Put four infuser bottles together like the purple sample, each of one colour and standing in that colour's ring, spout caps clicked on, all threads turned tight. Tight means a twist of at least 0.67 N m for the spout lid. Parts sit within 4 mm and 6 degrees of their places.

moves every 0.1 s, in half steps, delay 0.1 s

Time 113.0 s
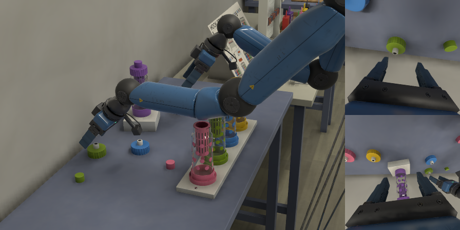C526 R505659635441580506490499401075e609645610 L432681588442576531453500412075e535624532

R481556571501514497500
R480564570501514497500 L501498497503500501500
R481568571501514497500
R480570574501514497500
R483554557499510498500
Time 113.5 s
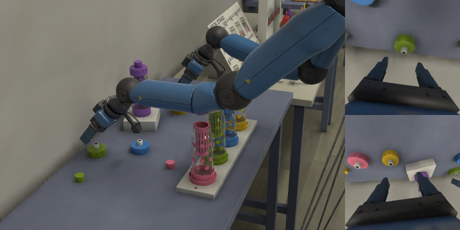C526 R499677656444582513477500403075e602642616 L432681590442575532451500413075e535624533

R494526527
hold
hold
hold
hold
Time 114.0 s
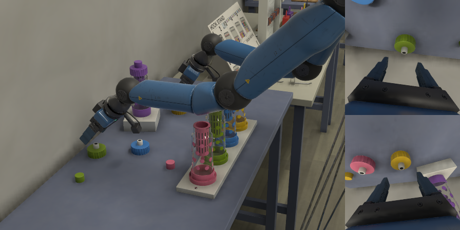C526 R498682661445582514474499403075e601641617 L432681590442575532451500413075e535624533

hold
R499500498
R499500498
hold
hold
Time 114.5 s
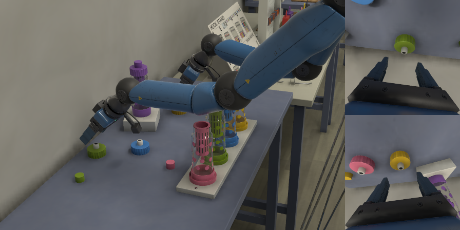C526 R498682661445582514474500403075e601641617 L432682590442575532451500413075e535624533

L503518501
L503538501
L501544502
L500540500
L502538499
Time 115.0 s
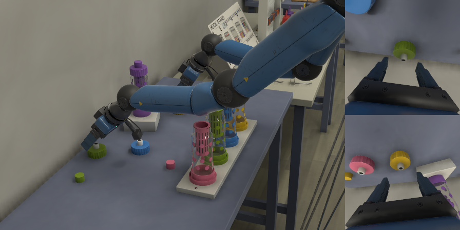C526 R498682661445582514474500403075e601641617 L432689590442575532451500413075e533621534

L502534499
L500520500
hold
hold
hold
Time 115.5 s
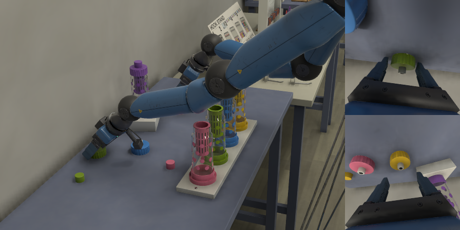C526 R498682661445582514474500403075e601641617 L432695590442575532451500413075e530617536

L502498499500500500473
hold
hold
hold
hold
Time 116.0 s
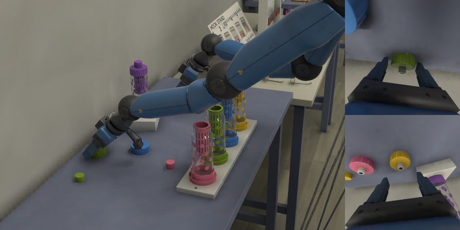C526 R498682661445582514474500403075e601641617 L433695590442575532451500413071e530618536

L500500500
hold
hold
L500496500500500500490
L500482500
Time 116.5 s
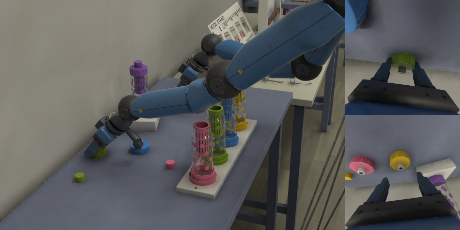C526 R498682661445582514474500403075e601641617 L433695590442575532451500413057e530618536

L503466501
L518456505500498500500
L534452514500496500500
L557452521500494500500
L575454527500494500500
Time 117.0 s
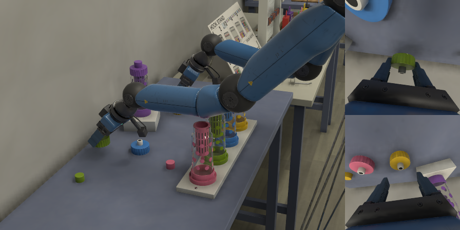C526 R498682661445582514474500403075e601641617 L440683593441575531454500411057e541628533

L584456527500492500500
L584456523500490500500
L583456516500492500500
L584456512500492500500
L586456507500490500500
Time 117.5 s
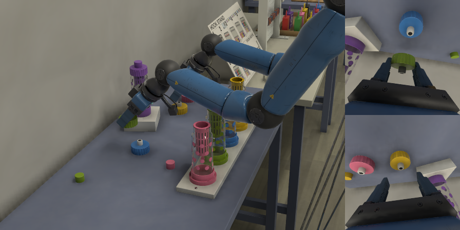C526 R498682661445582514474500403075e601641617 L463671598439575526461500408057e558638530

L585456500500490500500
L585456494498490501500
L584456488497490499500
L583458481499492498500
L581460476500492500500
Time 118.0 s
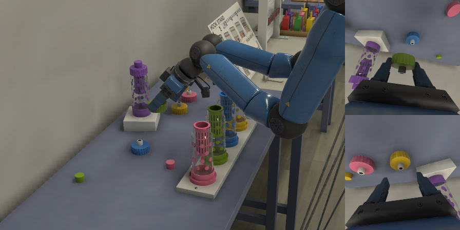C526 R498682661445582514474500403075e601641617 L484660596437575521469500405057e568642527

L580462468500490500500
L579464461500490500500
L577464456500490500500
L574464450499490498500
L569468448497490499500
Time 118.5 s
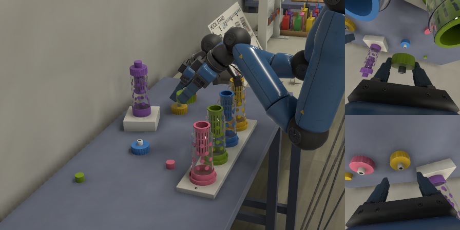C526 R498682661445582514474500403075e601641617 L508648584435575515478501402057e581646517

L566474445498492501500
L564480437500492500500
L560488437499492498500
L537494460497494499500
hold
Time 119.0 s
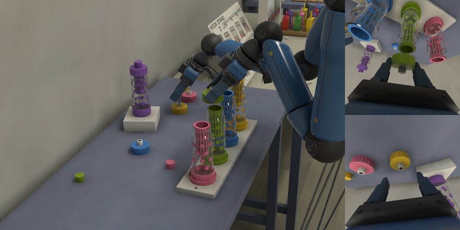C526 R498682661445582514474500403075e601641617 L524643569435575510485500401057e588648506

L500502500
L499502503500500500500
hold
R501502497 L500502500
R501518497 L502518499
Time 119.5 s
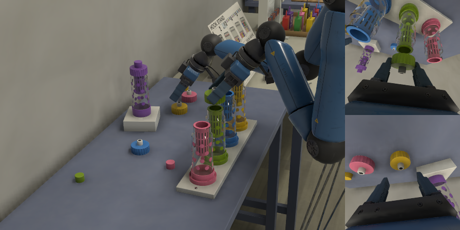C526 R498682661445582514474500403075e601641617 L523643569435575510485500401057e588648506

R500536500 L503536501
R500542500 L501534502
R500540500 L500526500
R500538500 L500522500
R500534500 L500518500
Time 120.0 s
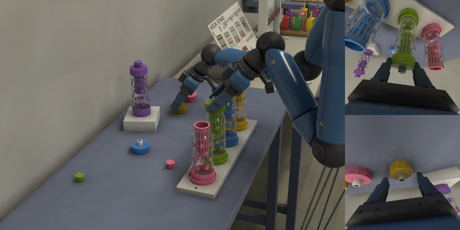C526 R498693661445583514474500403075e601641617 L524652569435575510485500401057e590648501

R500520500 L500510500
hold
hold
L500504500
R500500500502500499473 L500504500500500500518
hold
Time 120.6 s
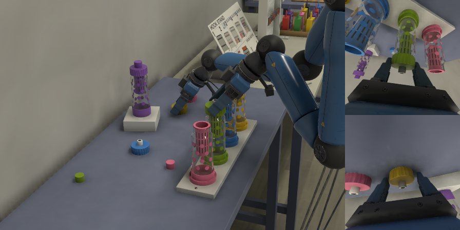C526 R498695661445582515474500403075e601641617 L524652569434575510485500401057e590648500

hold
hold
hold
hold
R502496499498500501490 L500492500
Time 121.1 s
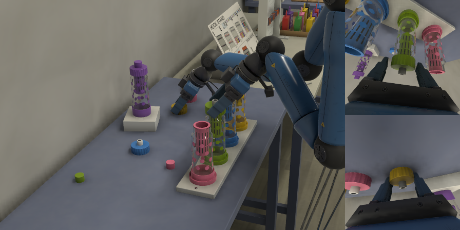C526 R498695661445582515474500403057e601641617 L524653569434575510485500401075e590648500

R502482499 L500464500
R504464498 L498436501500502500500
R516448487502494499500 L486436508499512498500
R533438471500488500500 L470454515499524498500
R546430456500484500500 L459484520499530498500
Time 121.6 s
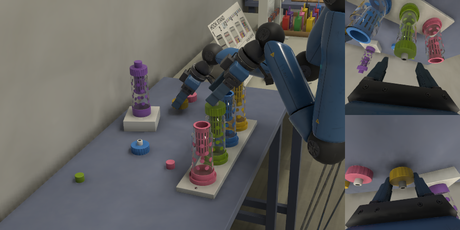C526 R500687659445582513477500403057e605643615 L521641571436575514479500402075e586648508

R556426448500482500500 L455512522499534498500
R561426443500480500500 L455528522499536498500
R561426443499478498500 L455532522499536498500
R561426443499478498500 L453534522499536498500
R561426445500480500500 L453534522498538496500
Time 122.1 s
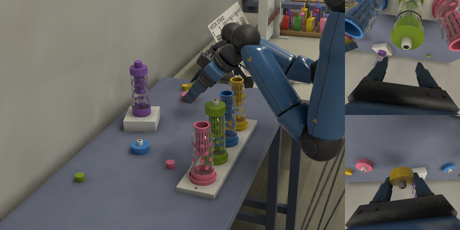C526 R516666644443582503495501400057e617647609 L509646577445577533448499415075e583648509

R561426445498480501500 L453534522498538496500
R561428443497478499500 L455532522499538498500
R559436444499478498500 L457534521499538498500
R561448443500478500500 L455534522499536498500
R567466438500476500500 L455532522497536499500
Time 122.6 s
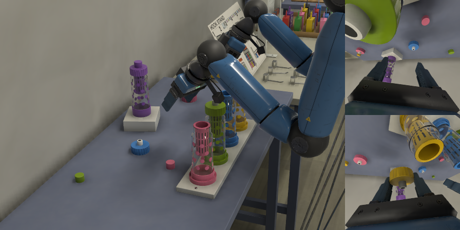C526 R531649631444582494512500401057e622647606 L497654582461579547423500436075e576647512

R569482438499476498500 L457532521497538499500
R546492460499486498500 L456538519497536499500
L455542517497536499500
R501500497498498501500 L456546519497536499500
L454548520498536501500
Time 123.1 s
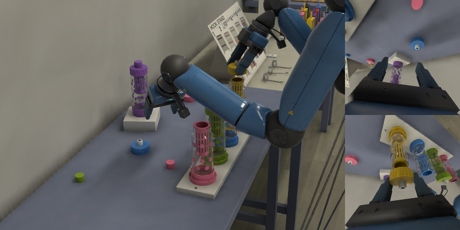C526 R545643619445582485526500404057e631648602 L484666588483581557405500470075e559641519

L455548517498538501500
R500500500 L457546516496538500500
L455546517496536500500
L459544516496534502500
L475528508498520501500
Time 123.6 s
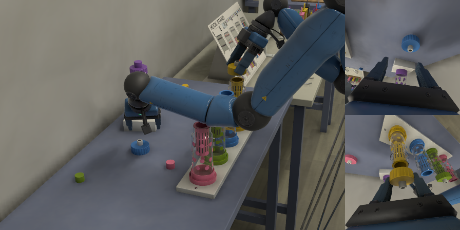C526 R545644619445582485527500404057e631648602 L471679594504582557400500506075e539629526

hold
hold
hold
hold
hold
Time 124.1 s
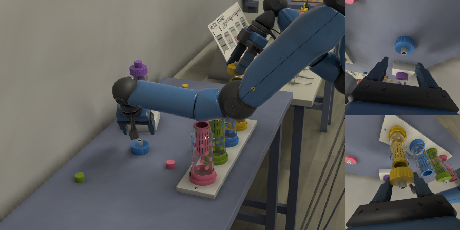C526 R545644619445582485527500404057e631648602 L469682594506582556401500511075e537627527

R500520500 L501520502
R502538499 L501538502
R502536499 L501542502
R503526501 L500540500
R501520502 L502538499
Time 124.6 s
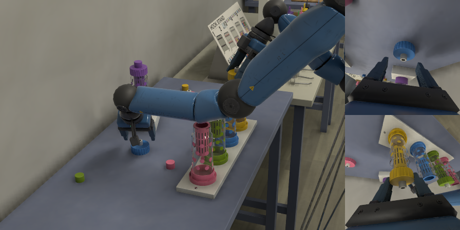C526 R545650619445582484527500404057e636648599 L469689595507582556401500511075e536626528

R500518500 L500534500
R500512500 L500520500
hold
R500504500
hold
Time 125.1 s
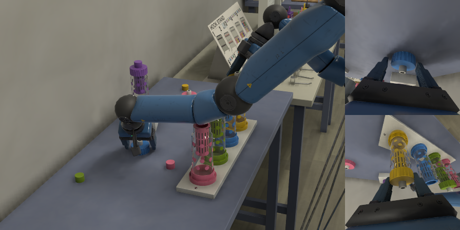C526 R545653619445582485527500404057e638648599 L469695595506582556401500511075e535625528

R500504500499500498518 L498500501500500500473
hold
hold
hold
hold
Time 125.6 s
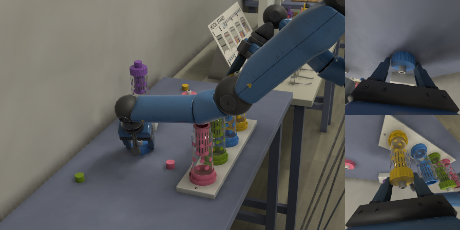C526 R545653619445582485527500404057e637648599 L469695595506582556401500511057e535625528

hold
hold
hold
hold
hold
R500492500 L500498500
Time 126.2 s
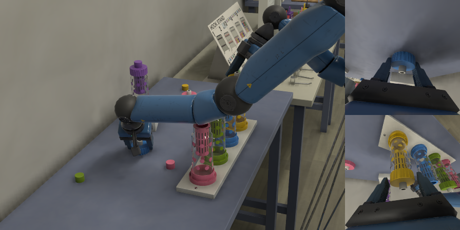C526 R545654619446582485527500404075e638648599 L469695595506582556401500511057e535625528

R500464500 L500482500
R499434503 L503464501
R490434517500506500500 L519450509500496500500
R480452535500514500500 L537440521500490500500
R469482555500520500500 L556436528500486500500
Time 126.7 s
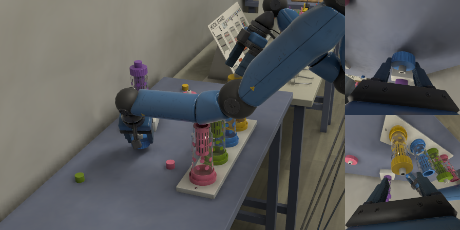C526 R544643621445582486525500403075e629648603 L471688595505582556400500510057e539628527

R461510571500526500500 L570434531500482500500
R458536579500530500500 L575434528500480500500
R457552582500530500500 L576432524502480499500
R457560582502530499500 L576432519501480497500
R455560583503532501500 L578434514499480498500
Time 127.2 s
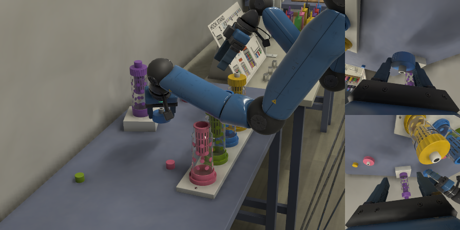C526 R533647640444583499501499400075e621647608 L488670603495582556400499492057e556639525

R456560584503532501500 L578434510500480500500
R456562584500532500500 L578434503502478499500
R456562584501532502500 L582442497501478497500
R456562584503532501500 L584452492499478498500
R458560584502532499500 L583458486500478500500
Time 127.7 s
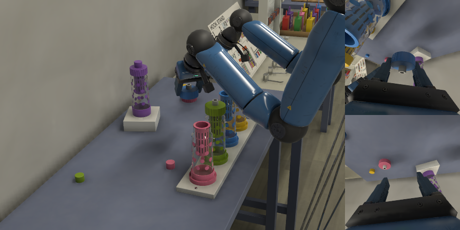C526 R519666665446583517469499405075e612645615 L512651604483582554405500470057e571644522

R458560584500532500500 L583464480500478500500
R458562584501532502500 L587474474499478498500
R461558576503530501500 L584484468499478498500
R476534545502518499500 L551492478500486500500
R493510514 L518498492
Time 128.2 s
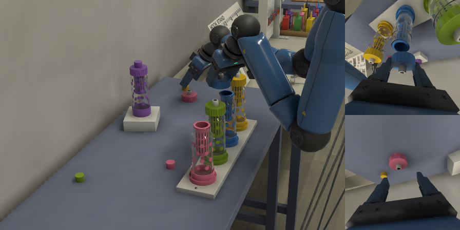C526 R508681687453583531444500417075e601640623 L534644597472582549413500451057e582647515

hold
hold
R499520498 L501520502
R499538498 L501538502
R500544500 L500536500
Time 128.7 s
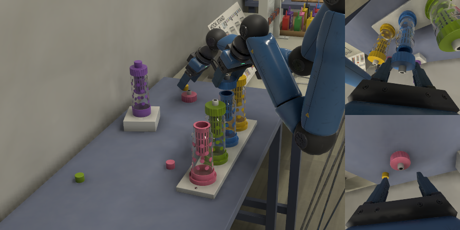C526 R508685687454583532443500418075e601640623 L535647597472582549413500450057e583647513

R500540500 L500526500
R500538500 L500520500
R502534499 L502518499
R502520499 L502510499
hold
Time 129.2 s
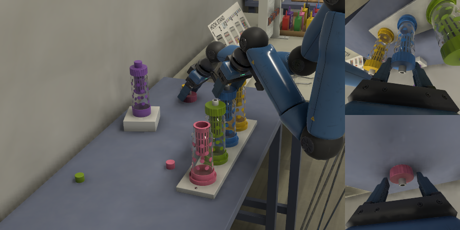C526 R508695687454583532443500418075e601640623 L535653597472582549413500450057e585648510

L500504500
hold
R498500501500500500473 L500504500499500498518
hold
hold
L500504500
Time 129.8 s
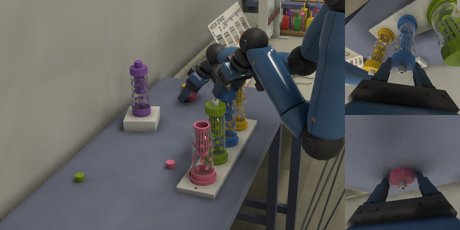C526 R508696687454583532443500418075e600640623 L535653597472582549413500450061e585648510

hold
hold
R502496499500500500490 L500492500
R502480499500500500490 L500464500
R498464496500500500490 L498436496
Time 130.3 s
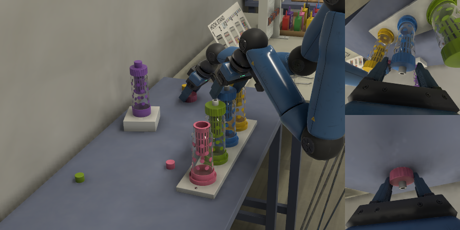C526 R508695687454583532443500418057e601640623 L535652597472583549413500450075e584648511

R494454481500496500500 L488436488500496500500
R491450460500490500500 L473452477498490501500
R487446436500484500500 L452476460497482499500
R485446419500482500500 L439498444497478499500
R483444411500480500500 L433510431497474499500
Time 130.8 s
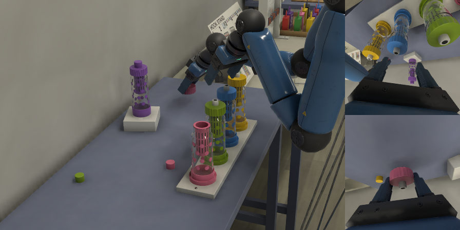C526 R506681677451582528450500413057e603642618 L527640590468583545419500442075e579647516

R485446409500478500500 L433516426497472499500
R487444410500476500500 L434518424497472499500
R489446409498478501500 L435520421497472499500
R489446409498478501500 L443522422497472499500
R492446410500478500500 L447528423497472499500
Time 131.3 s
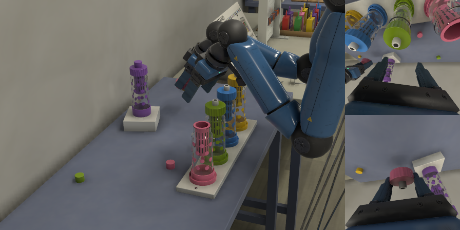C526 R503668654446582519467500406057e604643613 L511644572460584536434500425075e579647511

R493456409500478500500 L452534418499474498500
R493466407500476500500 L455540415499474498500
R495472402499476498500 L457542416497472497500
R499476398499474498500 L461542414497472497500
R501478397498474501500 L465542413497474499500
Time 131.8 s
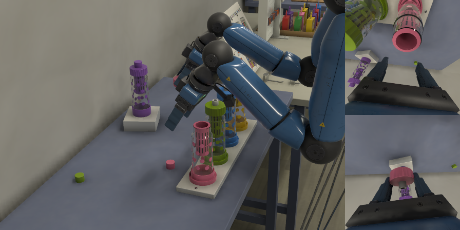C526 R501656626444583506490501400057e604643607 L496655547454586522458500409075e584648505

R503480396498474501500 L469542413497474499500
R505478395500474500500 L473544412499474498500
R507478395500474500500 L477548412499474498500
R508476397498476501500 L479550411497474499500
R510478398498476501500 L481546417497476499500
